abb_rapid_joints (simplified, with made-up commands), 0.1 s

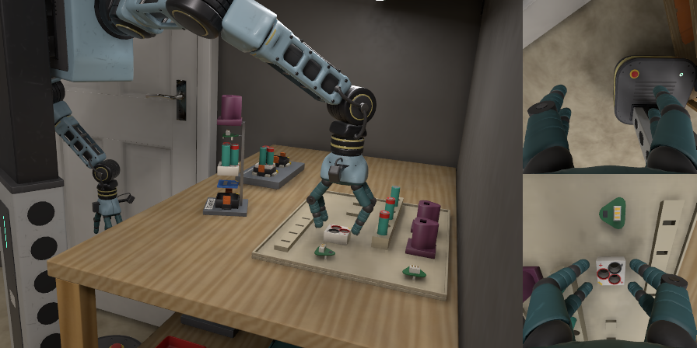R joints 66 101 -99 85 99 -58 -138, 281 -624 906, 0 0 -100, -47 88 0, 53, tips 19 -35 131, 19 34 131, -19 34 131, -19 -34 131. L joints -9 38 -56 79 -161 43 -41, 182 248 588, 0 0 -100, 0 -100 0, 112, tips 19 66 131, 19 -66 131, -19 -66 131, -19 66 131. Torso joints 790. Base. Camera -372 -1151 1224, 63 73 -27, 77 -64 5
T_ROB_R: MoveAbsJ [66.1,101.2,-99.4,84.7,98.9,-57.7,-137.5], v10, fine, tool0;
T_ROB_R: g_MoveTo 53.0;
T_ROB_R: Set_thumb [19.0,-34.8,130.6];
T_ROB_R: Set_index [18.6,34.4,131.0];
T_ROB_R: Set_middle [-18.6,34.3,131.0];
T_ROB_R: Set_ring [-18.6,-33.8,130.6];
T_ROB_L: MoveAbsJ [-8.7,37.8,-55.5,78.6,-161.3,43.2,-41.1], v10, fine, tool0;
T_ROB_L: g_MoveTo 111.7;
T_ROB_L: Set_thumb [18.6,66.1,131.1];
T_ROB_L: Set_index [18.6,-66.1,131.0];
T_ROB_L: Set_middle [-18.6,-66.1,131.0];
T_ROB_L: Set_ring [-18.6,66.1,131.0];
Set_torso [790.0];
Set_base [0.0,0.0,0.0];

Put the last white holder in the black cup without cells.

T_ROB_R: MoveAbsJ [66.0,101.4,-99.3,85.3,98.6,-57.6,-137.1], v30, fine, tool0;
T_ROB_R: g_MoveTo 53.2;
T_ROB_R: Set_thumb [19.0,-34.9,130.5];
T_ROB_R: Set_index [18.6,34.4,130.6];
T_ROB_R: Set_middle [-18.6,33.8,130.4];
T_ROB_R: Set_ring [-18.6,-34.2,130.7];
Set_base [0.2,0.1,0.0];
